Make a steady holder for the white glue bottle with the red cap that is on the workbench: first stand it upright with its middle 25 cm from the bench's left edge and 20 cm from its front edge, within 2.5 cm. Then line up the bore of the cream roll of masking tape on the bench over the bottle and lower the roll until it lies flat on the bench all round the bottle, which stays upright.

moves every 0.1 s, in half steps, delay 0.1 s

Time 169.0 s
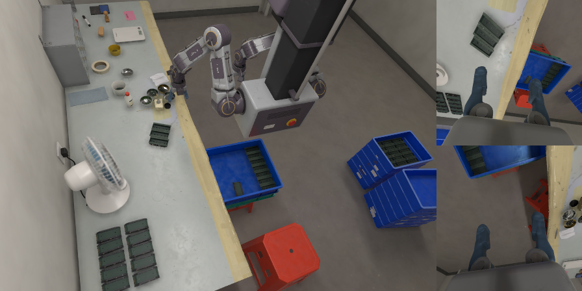C556 R556749514500600500405500469072e609666512 L482754481500600500595500531072e519651468

hold
B501499502
B504497506
B507493512
B511489519
B515486526
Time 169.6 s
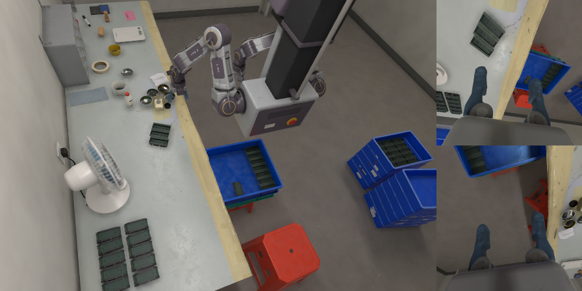C556 R556749515500600500406500467072e609666515 L482754481500600500594500533072e520651468

B519483532
B523480537
B526478543
B529475549
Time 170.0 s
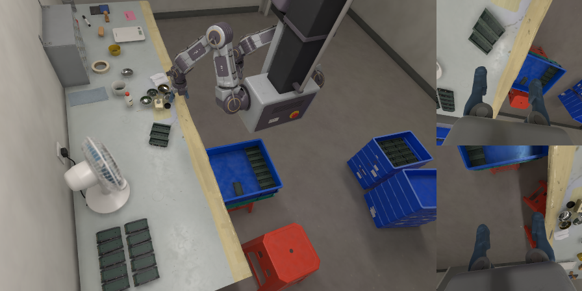C556 R554749520500600500408500460072e606666526 L483754480500600500592500540072e522651472

B532472554
B536469559
B539467563
B541466568
